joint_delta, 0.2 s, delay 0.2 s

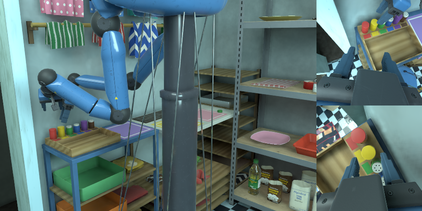R joints -35 33 65 11 -81 -34, 556 168 860, 12 32 -94, 93 -36 0, 48. L joints 45 -12 137 45 -105 -55, 388 310 985, 61 -36 -71, -50 -86 1, 60. Torso joints 688. Base. Camera -889 970 1323, 66 -71 -24, -74 -68 -1

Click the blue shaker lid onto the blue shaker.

R559376702503421499510 L501500499500500500500 B500500500
